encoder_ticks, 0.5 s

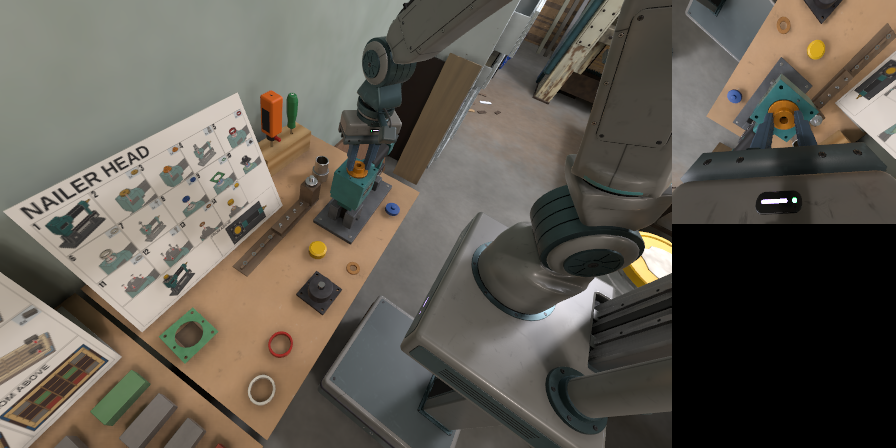R joints -23 21 -32 127 18 37 20, 442 -30 206, 0 0 -100, 66 75 0, 29. Torso joints 595. Base. Camera 253 453 650, 24 -56 -79, -81 -57 16
1786,2282,1689,3495,2255,2466,2272,29,595,0,0,2048

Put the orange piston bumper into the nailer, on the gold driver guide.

1795,2294,1698,3499,2267,2451,2261,24,595,0,0,2048
